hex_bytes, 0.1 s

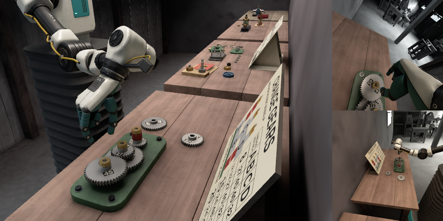R -169 328 556, -1 100 -1, -76 -1 -65, 24, tips 15 20 124, 15 74 125, 6 43 74, -10 40 66, -22 39 60. Base. Camera 1354, -1 44 90, 100 3 0

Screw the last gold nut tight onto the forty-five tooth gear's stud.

done
